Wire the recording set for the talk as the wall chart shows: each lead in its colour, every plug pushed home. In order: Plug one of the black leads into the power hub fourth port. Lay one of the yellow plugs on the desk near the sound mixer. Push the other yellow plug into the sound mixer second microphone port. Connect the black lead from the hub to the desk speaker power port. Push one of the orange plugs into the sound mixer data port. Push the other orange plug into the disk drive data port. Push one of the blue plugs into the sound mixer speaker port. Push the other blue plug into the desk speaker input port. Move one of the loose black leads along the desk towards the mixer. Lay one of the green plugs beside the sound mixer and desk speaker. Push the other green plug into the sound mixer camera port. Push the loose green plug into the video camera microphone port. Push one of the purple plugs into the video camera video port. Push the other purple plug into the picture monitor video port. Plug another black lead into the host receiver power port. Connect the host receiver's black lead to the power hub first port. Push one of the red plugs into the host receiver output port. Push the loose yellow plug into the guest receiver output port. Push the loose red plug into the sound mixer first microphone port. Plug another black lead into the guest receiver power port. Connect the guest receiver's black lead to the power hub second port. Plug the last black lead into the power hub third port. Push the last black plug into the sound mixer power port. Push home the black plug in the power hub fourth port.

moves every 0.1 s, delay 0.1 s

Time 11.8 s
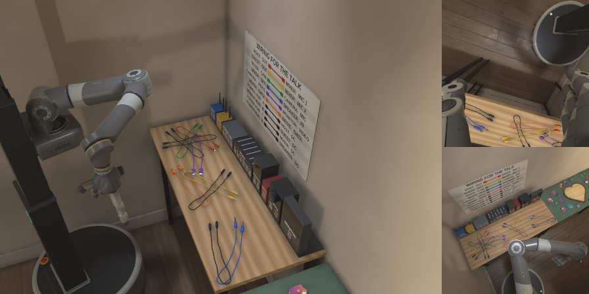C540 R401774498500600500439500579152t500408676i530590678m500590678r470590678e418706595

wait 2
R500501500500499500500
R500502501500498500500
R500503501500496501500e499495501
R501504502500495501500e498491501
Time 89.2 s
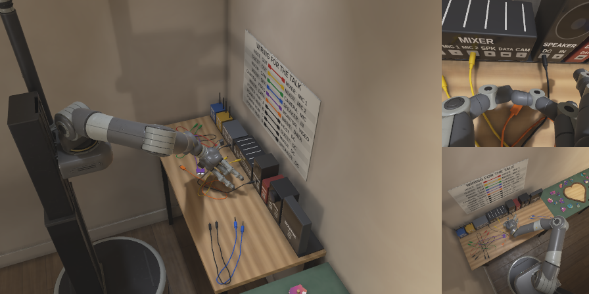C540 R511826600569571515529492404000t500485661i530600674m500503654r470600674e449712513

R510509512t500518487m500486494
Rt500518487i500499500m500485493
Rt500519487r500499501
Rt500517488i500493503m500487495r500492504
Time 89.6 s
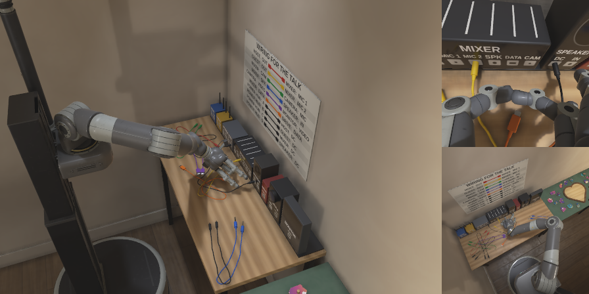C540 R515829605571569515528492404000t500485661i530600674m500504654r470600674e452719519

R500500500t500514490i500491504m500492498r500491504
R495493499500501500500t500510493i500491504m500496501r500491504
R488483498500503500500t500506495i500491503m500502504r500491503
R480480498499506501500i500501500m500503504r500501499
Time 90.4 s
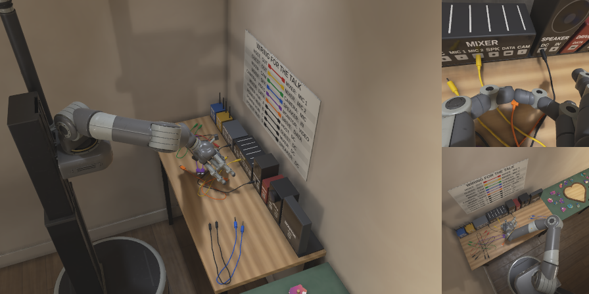C540 R502822603571570501511491401000t500487659i530599674m500508658r470600674e453715521

R475519499498518502500t500491500i500521486m500511502r500519487e511525528
R484524500498515502500t500494500i500517488r500514489
R494526500498510501500m500502500r500509493
R500519499499505501500
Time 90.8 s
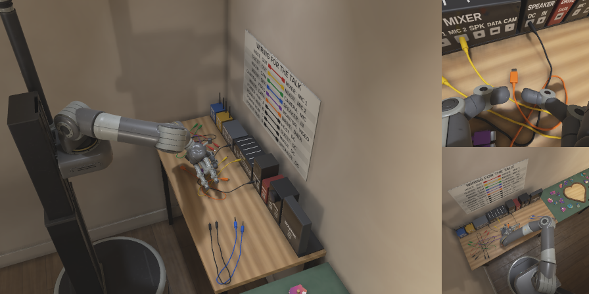C540 R493832602567572483487489402017t500479658i530624658m500520660r470622659e457726533

R500508499
hold
R499500500500500500500i500502498
hold
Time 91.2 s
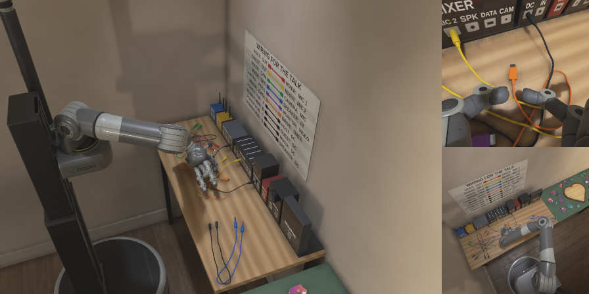C540 R493834602566573482486488402017t500479658i530623659m500519660r470625657e457727534

R501500501
R508501499501501504500
R517504498502503511500e498497491
R520508497502503513500e497502489
R516510498502502510500
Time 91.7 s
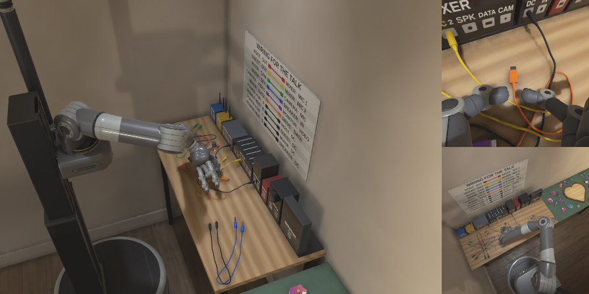C540 R497835601560578481484488402018t500478658i530623659m500519660r470625657e456726532

R510511499502501506500
R503512499
R501507499500500500500
R500504500
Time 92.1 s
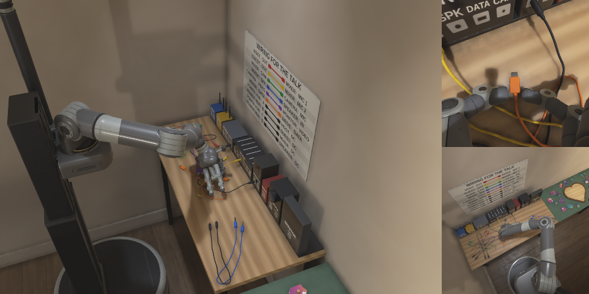C540 R502840601551584482483489402018t500478658i530623659m500519660r470625657e456729531

hold
hold
Rt500505500i500502498m500496500
hold
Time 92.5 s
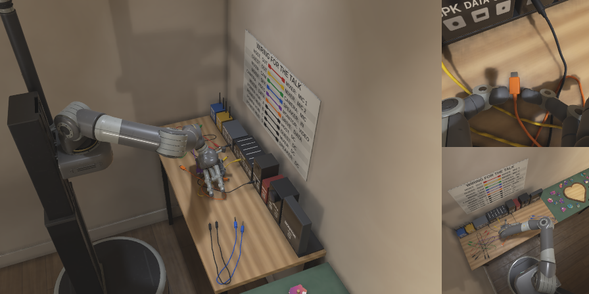C540 R502841601551584481483489402018t500478658i530623659m500519660r470625657e456729531

Rt500505500m500496500
Rt500504500m500495500
Rt500499500m500499500
Rt500506496i500501499m500488494r500497502
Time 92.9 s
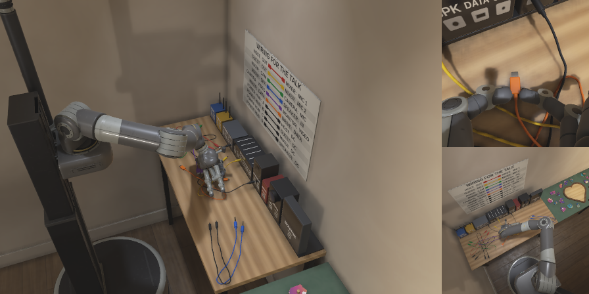C540 R502841601551584481483489402010t500483658i530622660m500516660r470625657e456729531

Rt500513492i500497502m500478487r500494505
Rt500517489i500493505m500473482r500491507
Ri500492506r500493506
Rt500518488i500495503r500495504
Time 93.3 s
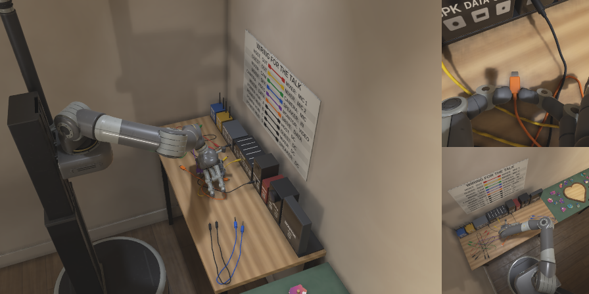C540 R502841601551584481483489402009t500482659i530615665m500514660r470615665e456729531

Ri500498501m500473482r500497502
hold
hold
R501488500
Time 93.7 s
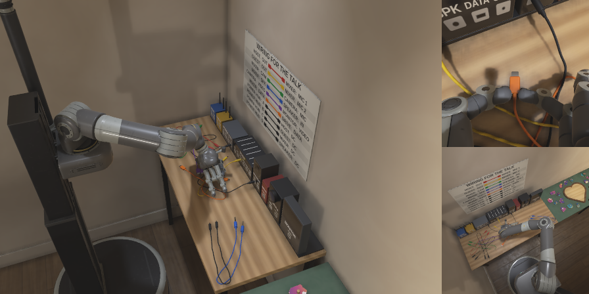C540 R502841601551584481483489402009t500482659i530603673m500514660r470607671e456729531

R503476501500499500500e499484493
R508471502501492499500t500519487i500505497r500501499e496483485
R513475503501484498500e494486479
R518483504501481497500
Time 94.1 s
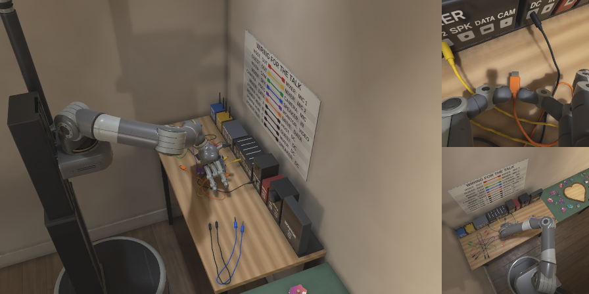C540 R503833601553583485488489401009t500482660i530603673m500514660r470606672e455724528

R519494505502480497500
R521502506502482498500
R522508506502485498500
R520513507502490498500
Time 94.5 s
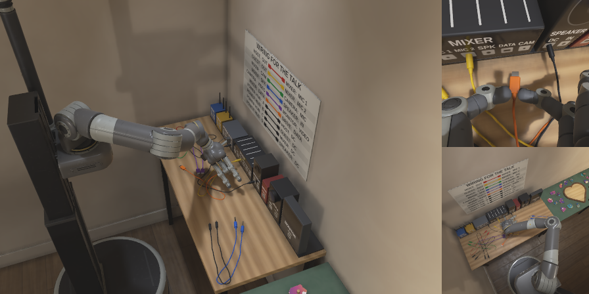C540 R512829604558582502516490402009t500482660i530608670m500514660r470603674e453721520

R517514506502495499500e500517501
R510509504501498500500e500514501
Re500504500
hold
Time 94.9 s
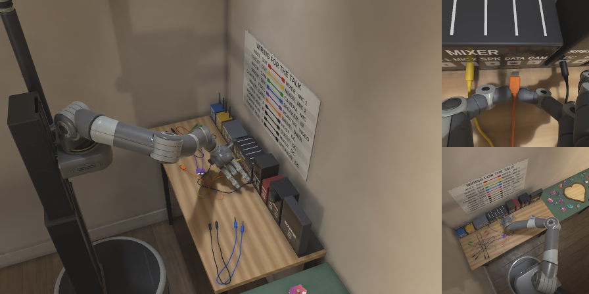C540 R519834607558581509526492404009t500482660i530608670m500514660r470603674e453726520

hold
R502501500505499502500
R504501500508498505500
R506500500506498504500
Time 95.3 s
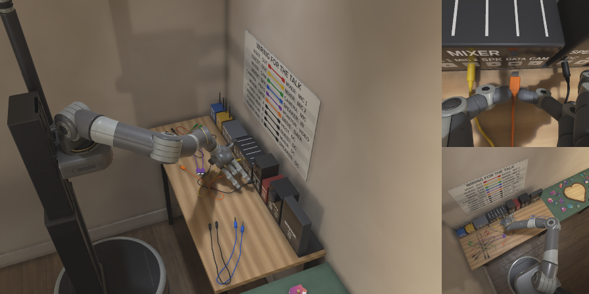C540 R519834607557581511526495404009t500482660i530608670m500513660r470603674e452726519

R506500502504498502500
R505501503502499501500
R505500502
R506500502t500522485m500476486
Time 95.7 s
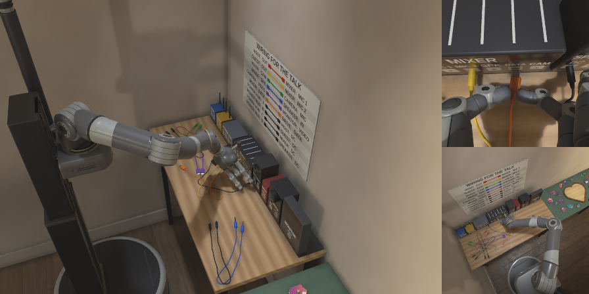C540 R522834608553583518528503404000t500482661i530608670m500506653r470603674e451726518

R506500502t500518488m500484493e501501503
R504500502m500484493e500501500
Rt500506499i500517486m500502507r500522483e500503500
Rt500507499
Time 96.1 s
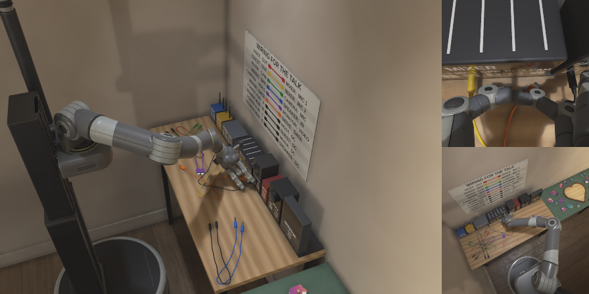C540 R524834608553583518528503404000t500486659i530608670m500504654r470603673e452727519

Rt500508498m500501505
Rt500508498i500508493m500498503
Rt500508497m500497502
Rt500506495m500498500
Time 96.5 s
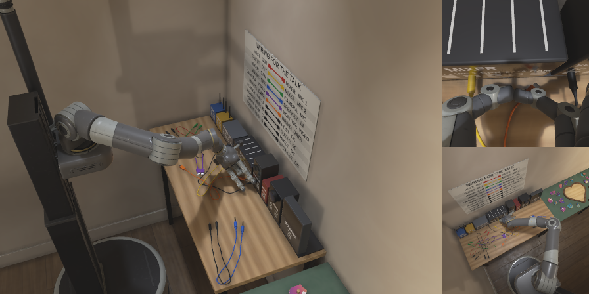C540 R524834608554583518528502404000t500488662i530620661m500506659r470619662e452727518

R500500500t500503495i500501499m500500501r500503497
Ri500502498m500501500r500504496
Ri500502498m500499500
Rt500504496i500502498r500504496
R500499500500501500500i500499500m500498499r500502498
R497498497499504500500i500498501r500501499
